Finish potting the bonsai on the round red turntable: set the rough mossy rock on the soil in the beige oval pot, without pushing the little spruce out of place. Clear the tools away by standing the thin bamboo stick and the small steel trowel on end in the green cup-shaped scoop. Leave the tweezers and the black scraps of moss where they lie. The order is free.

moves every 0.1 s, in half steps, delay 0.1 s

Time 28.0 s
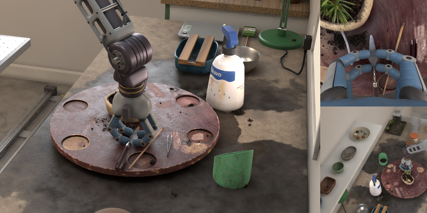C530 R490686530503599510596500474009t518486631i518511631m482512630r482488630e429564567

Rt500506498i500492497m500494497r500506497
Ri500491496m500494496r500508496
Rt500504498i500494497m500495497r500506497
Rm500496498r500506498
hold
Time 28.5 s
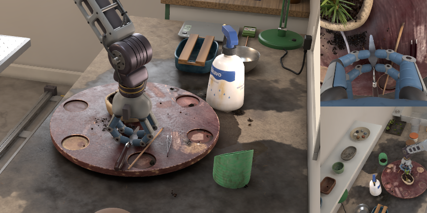C530 R490686530503599510596500474009t518486631i518511631m482511630r482488630e429564567

hold
hold
hold
hold
hold
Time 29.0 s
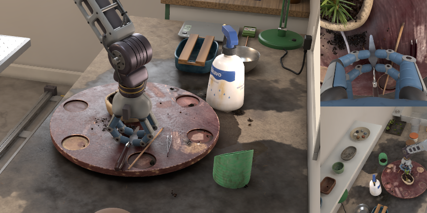C530 R490686530503599510596500474009t518486630i518511631m482511630r482488630e429564567

R500494502
R498482502
R500466500
R500456498
R500458500
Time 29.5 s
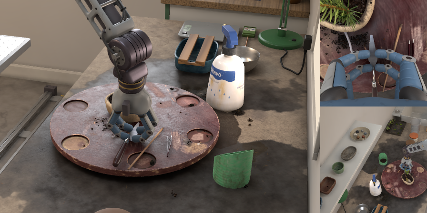C530 R490683531503599510596500474009t518486630i518511631m482510630r482490630e428562568

R500466500
R500482500
hold
hold
hold
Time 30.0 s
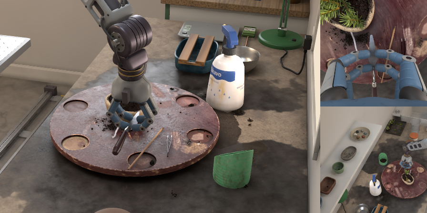C530 R490675531503599510596500474009t518486630i518511631m482510630r482490630e426558570

hold
hold
hold
hold
R502498500500502500500
